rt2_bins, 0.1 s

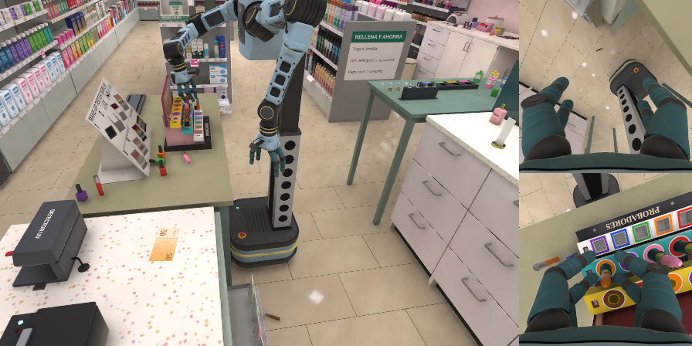R 359 -44 1047, -23 6 -97, 30 95 -1, 24, tips 18 -20 131, 19 20 131, -19 20 131, -19 -20 131. L 85 477 985, 0 0 -100, 64 -77 0, 100, tips 18 58 131, 19 -58 131, -19 -57 131, -19 58 131. Base. Camera 286 1383 1610, -15 -80 -58, -99 17 3

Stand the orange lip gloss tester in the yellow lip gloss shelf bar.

0 125 125 140 128 126 128 195 128 128 128 128 128 128 128 128 128 128 128 128 128 128 128 128 128 128 27 128 128 128 128 128 128 128 128 128 128 128 128 128 128 128
